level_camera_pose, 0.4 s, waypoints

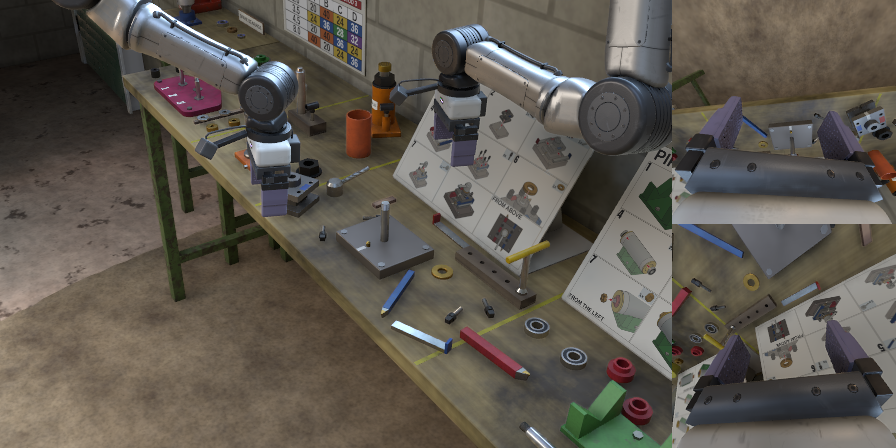R 201 599 1164, 0 100 0, -17 0 99, 94. L -114 613 1031, -6 100 -2, -25 0 97, 94. Base. Camera 818, 0 55 84, 100 1 0
R550650541500600500483500599094 L471653508494600498475500597094 B500500500

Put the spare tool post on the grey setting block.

B533532355
